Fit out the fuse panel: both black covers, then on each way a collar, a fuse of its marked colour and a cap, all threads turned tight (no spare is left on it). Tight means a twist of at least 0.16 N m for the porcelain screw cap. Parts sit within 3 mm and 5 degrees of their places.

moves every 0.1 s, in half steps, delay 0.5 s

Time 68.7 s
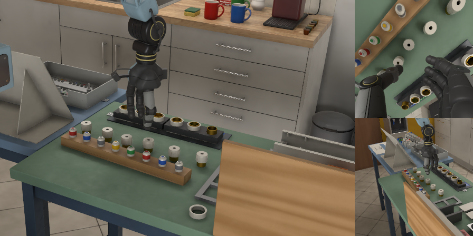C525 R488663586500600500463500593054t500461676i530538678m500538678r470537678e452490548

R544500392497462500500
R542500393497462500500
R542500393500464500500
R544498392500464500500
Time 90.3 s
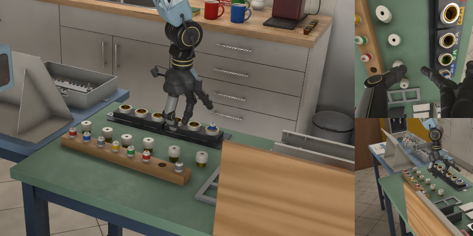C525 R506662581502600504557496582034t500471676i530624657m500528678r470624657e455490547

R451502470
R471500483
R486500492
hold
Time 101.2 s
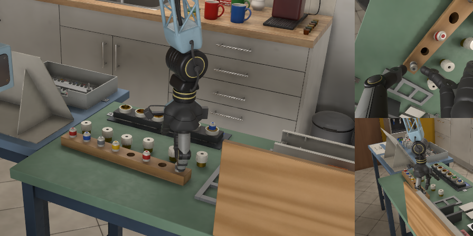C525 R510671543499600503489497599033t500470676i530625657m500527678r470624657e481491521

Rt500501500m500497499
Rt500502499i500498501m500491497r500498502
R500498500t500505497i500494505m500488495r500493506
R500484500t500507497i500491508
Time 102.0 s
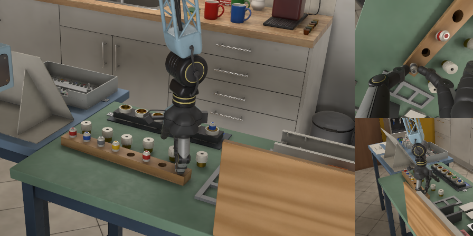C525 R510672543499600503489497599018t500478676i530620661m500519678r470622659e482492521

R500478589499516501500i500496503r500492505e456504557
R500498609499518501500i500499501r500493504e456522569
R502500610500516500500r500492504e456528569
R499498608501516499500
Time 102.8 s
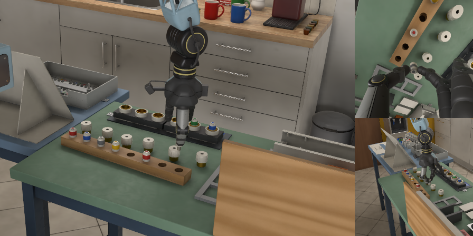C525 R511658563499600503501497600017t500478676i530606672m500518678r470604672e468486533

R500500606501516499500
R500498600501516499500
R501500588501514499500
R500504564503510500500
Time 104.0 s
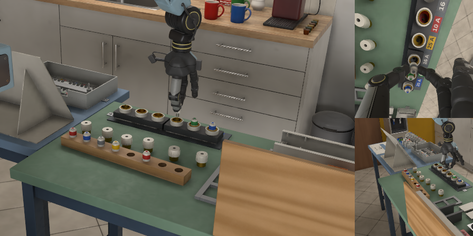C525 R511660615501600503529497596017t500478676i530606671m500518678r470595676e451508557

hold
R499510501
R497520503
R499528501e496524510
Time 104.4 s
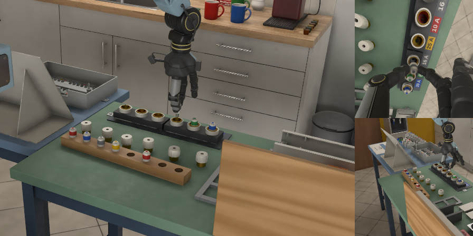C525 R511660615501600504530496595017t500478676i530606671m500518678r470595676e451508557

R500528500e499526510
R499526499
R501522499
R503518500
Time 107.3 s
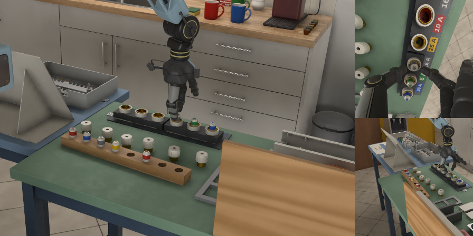C525 R508664613501600504530496595035t500470676i530620661m500528679r470623658e450506557

R427500423
R427500423499502501500
R427500423
R431500427
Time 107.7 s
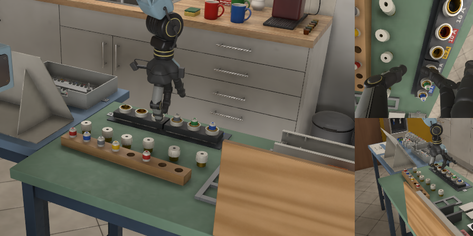C525 R494662599501600503531496595034t500470676i530624658m500527678r470623658e446493554

R440502436
R454502453
R470500468
R483500483
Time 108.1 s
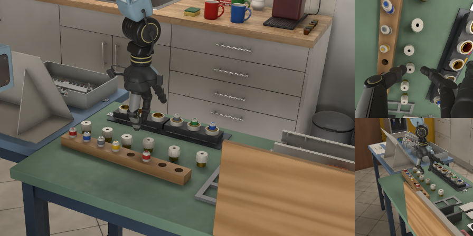C525 R478661582501600503531496595034t500470676i530624657m500527678r470625657e445484549

R490500490
hold
hold
hold
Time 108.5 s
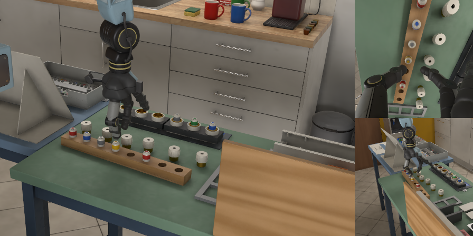C525 R466661570501600503532496595034t500470676i530624657m500527678r470625657e446480547

hold
hold
R501512499
R501524499
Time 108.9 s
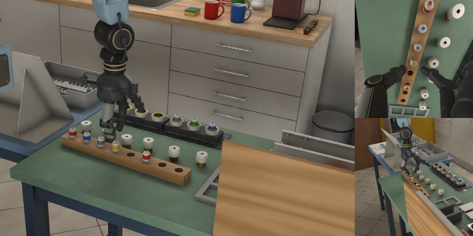C525 R465661569501600503531497595034t500470676i530624657m500527678r470625657e446479546

R501530499
R503528500
R501526499
R500522500
R500520500
R499518499t500502500m500497500
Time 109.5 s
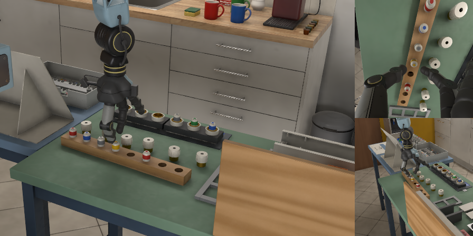C525 R465665569501600503532497595034t500470676i530624657m500527678r470625657e447483548

R500510500t500506500m500494500
R500504500501502499500t500509500m500491500
R500500500t500511500m500494500
Rt500505500m500494500
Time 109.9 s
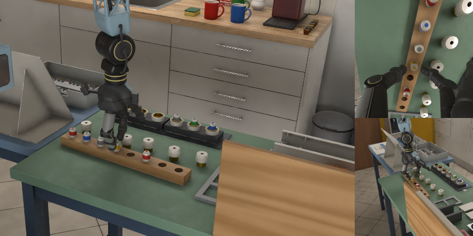C525 R465671569501600503532497595034t500470676i530624657m500527678r470625657e450488549

Rt500501500m500498499
Rt500502499i500499501m500492497r500498502
R500496500t500505497i500493506m500488495r500493506
R500482500t500507497m500488496
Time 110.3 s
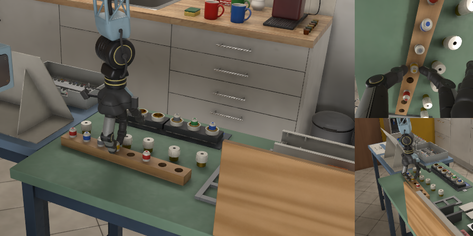C525 R465672569501600503532496595020t500477676i530624657m500520679r470625657e450489549

R501464501t500508497i500492506r500492506
R504440510i500492506r500492506
R512428522t500507498i500492506r500492506
R529448553499502501500i500492505r500492505e455472509
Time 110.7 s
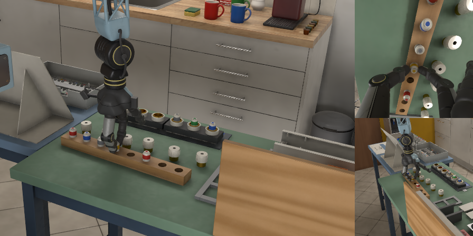C525 R465672569501600503532496595018t500478676i530624657m500519678r470624658e450489549

R545480580i500492505r500492505
R552500595500504500500i500492505r500492505
R554500597i500492505r500492505
R554498594i500492505r500492504
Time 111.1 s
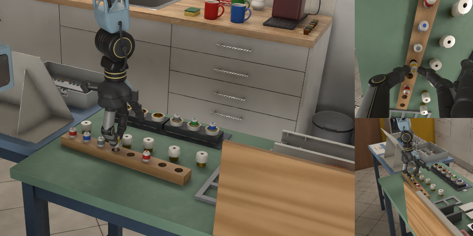C525 R466663570501600504532496595017t500479676i530614665m500519678r470614666e445479547

R552500595500502500500
R554502597500504500500
R552500595501504499500i500499500r500496501
R549498587e496556527
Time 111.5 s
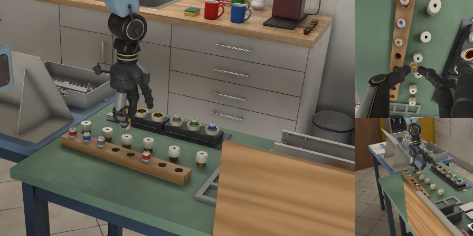C525 R475658586501600503534497594017t500479676i530605672m500519678r470604672e439484553

R544500579501502499500
R533504560i500498500
R522508538501502499500
R512506520i500497501
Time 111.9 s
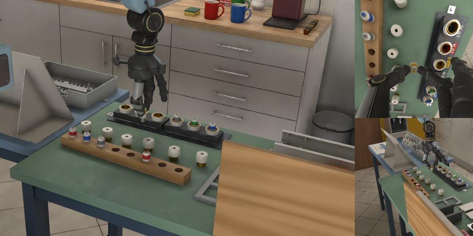C525 R488658609501600502537498593017t500479676i530598676m500519678r470597675e438496559

R503506508
R500502503503500500500
hold
hold
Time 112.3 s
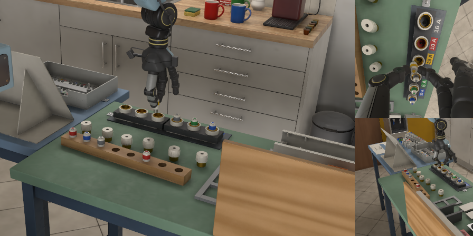C525 R495659621501600502537498593017t500479676i530596676m500519678r470594676e438506563

R500500500
hold
hold
hold
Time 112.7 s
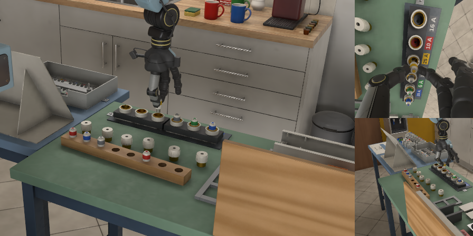C525 R496660623501600503538497592017t500479676i530594676m500519678r470594676e439507563

R500510500
R499522501
R499528501
R499528501
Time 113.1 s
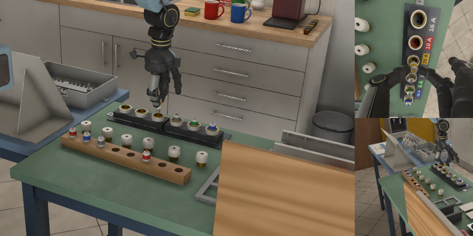C525 R496660623501600503538497592017t500479676i530594676m500519678r470594676e439507563

R500524500
R500522500
R500520500
R500516500
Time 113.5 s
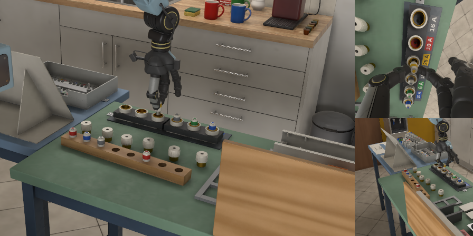C525 R496664623501600503538497592017t500479676i530594676m500519678r470594676e440510564

R500510500
hold
hold
hold
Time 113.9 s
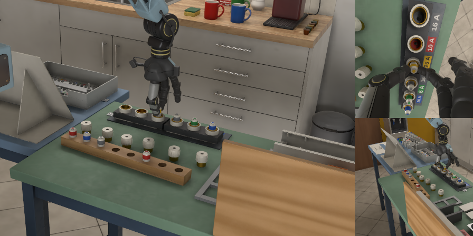C525 R496669623501600503538497592017t500479676i530594676m500519678r470594676e440514565

Rt500505498m500492497
Rt500502499m500497499
Rt500499500m500501500
hold
Rt500499500m500501500
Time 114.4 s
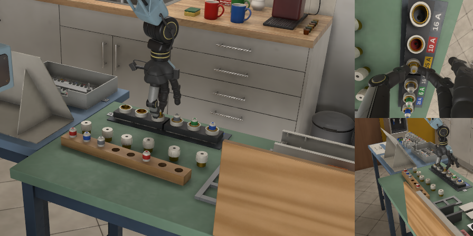C525 R496670623501600503538497592017t500478676i530594676m500519678r470594676e441515565

Rt500499500m500501500
Rt500497500i500502499m500504500r500502499
Rt500493500i500511494m500508500r500511495
Rt500493500i500520489m500510500r500520489
Rt500496500i500520488m500507500
Ri500515490m500502500r500515490
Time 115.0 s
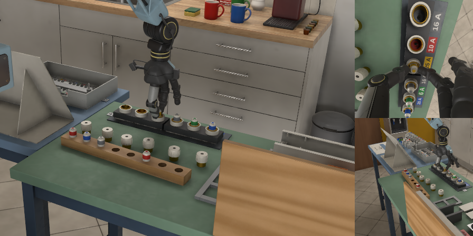C525 R496670623501600503538497592021t500476676i530594676m500520678r470594676e441515565

Ri500512491m500499500r500512492
Rm500498500r500510493
Ri500506495r500506495
hold
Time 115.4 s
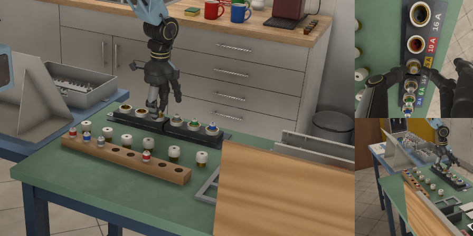C525 R496670623501600503538497592036t500470676i530614665m500530678r470612666e441515565

Rr500502498
Rr500504496
hold
R500498500
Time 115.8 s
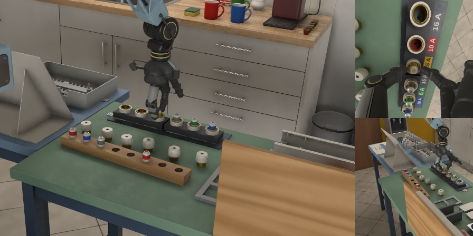C525 R496670623501600503538497592034t500470676i530624658m500528678r470623659e441515565

R500482500
R497464497500502500500r500503497
R473456485500512500500
R443462470500526500500r500503497
R417476456500538500500
R406490448500544500500e427446510
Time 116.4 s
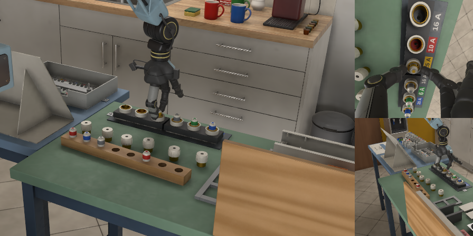C525 R496669623501600503538497592034t500470676i530625657m500528678r470622659e441514565

R400500445499546501500e422456511
R399500446497546500500r500503497e425462508
R400498445497546500500e429462504
R400498445499546501500e428466502
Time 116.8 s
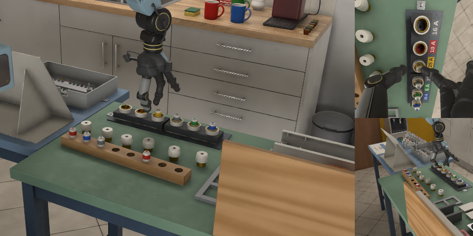C525 R483661616502600504557496582034t500470676i530625657m500528678r470621660e433501564

R400500445499548501500r500503497e429470501
R399500446499546501500e431472500
R402500446499544501500r500503497e435474498
R409500450500542500500r500503497e442478497
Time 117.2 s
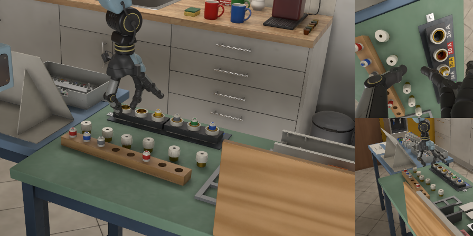C525 R462661605503600502581496559034t500470676i530625657m500528678r470620661e418492565

R427502460499534499500r500503497e453484496
R450500474499522501500r500503497e466490498
R473500485499512501500r500503497e480496500
R487500490499506501500r500504496
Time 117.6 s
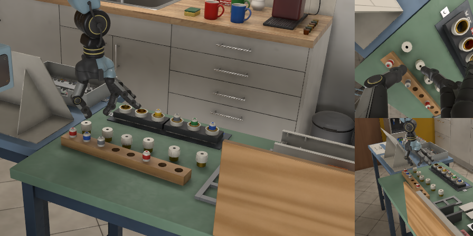C525 R443661595503600502595496532034t500470676i530625657m500528678r470619662e404485565

hold
R500500500r500506495
hold
R500500500
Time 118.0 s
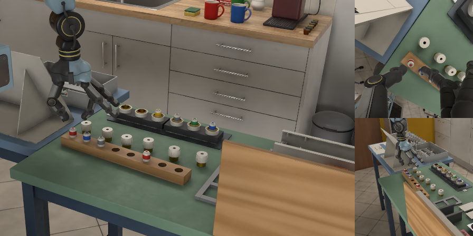C525 R432661589504600501599496514034t500470676i530625657m500528678r470616664e397483564

Rr500505496
Rr500505496
Rr500505496
Rr500504496
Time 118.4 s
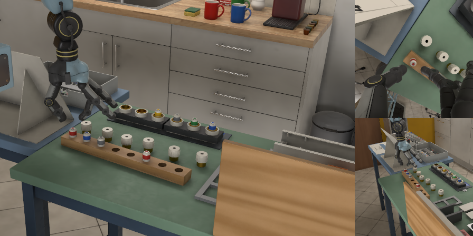C525 R431661588503600500599497513034t500470676i530625657m500528678r470618663e396483564

Rr500503497
R500510497
R500524497
R500532497
R500530497
